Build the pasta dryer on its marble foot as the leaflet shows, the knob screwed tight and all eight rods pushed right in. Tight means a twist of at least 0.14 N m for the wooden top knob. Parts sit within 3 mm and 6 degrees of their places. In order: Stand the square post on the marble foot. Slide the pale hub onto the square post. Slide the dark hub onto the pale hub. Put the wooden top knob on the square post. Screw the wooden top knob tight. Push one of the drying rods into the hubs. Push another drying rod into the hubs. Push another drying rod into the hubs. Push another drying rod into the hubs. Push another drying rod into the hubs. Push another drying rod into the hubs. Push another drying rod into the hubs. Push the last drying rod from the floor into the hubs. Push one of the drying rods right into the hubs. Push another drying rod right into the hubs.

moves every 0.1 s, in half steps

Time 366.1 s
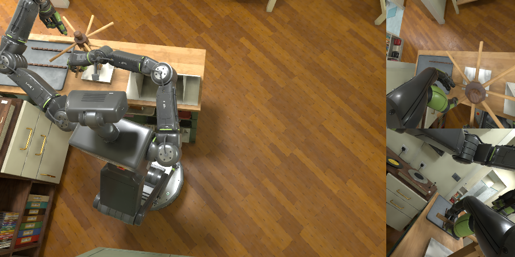C572 R367774410460591508409459506008t515534625i524557626m506557625r490542559l478541553e477731378 L354754448527587458555450433024t515473624i524434626m506434625r490460566l479461560e322729389

R497494497
R497494497498502499500
R499494497498502499500
R502496501
hold
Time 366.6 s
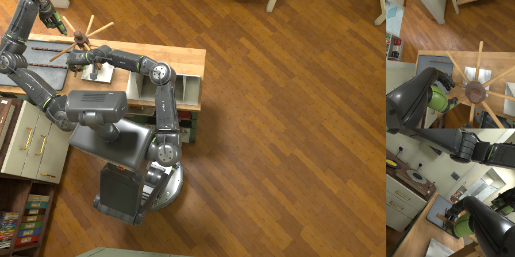C572 R366773411460591507409460509008t515534625i524557626m506557625r490542557l478541552e476731378 L354754448527587458555450433024t515473624i524434626m506434625r490460566l479461560e322729389

R502496501
R501496503499500502500
R501496503
R504496501498500499500
R504496501
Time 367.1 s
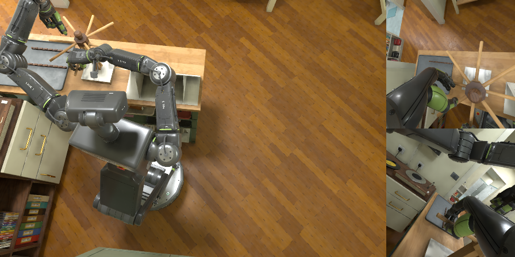C572 R366773412460591506409459509008t515534625i524557626m506557625r490542557l478541552e476732378 L354754448527587458555450433024t515473624i524434626m506434625r490460566l479461560e322729389

R502496501
R502496501
R502496501
R502498501
R502498501
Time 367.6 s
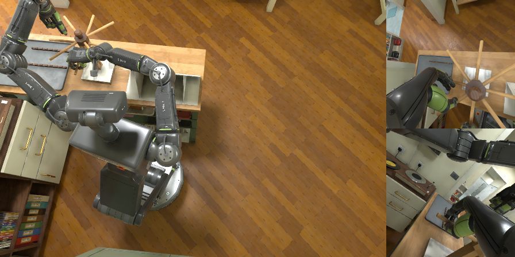C572 R366773413460591506409459509008t515534625i524557626m506557625r490542557l478541552e475732378 L354754448527587458555450433024t515473624i524434626m506434625r490460566l479461560e322729389

R504498501t500509498i499493498m500497499r500501499
hold
R502496501
hold
R501498496
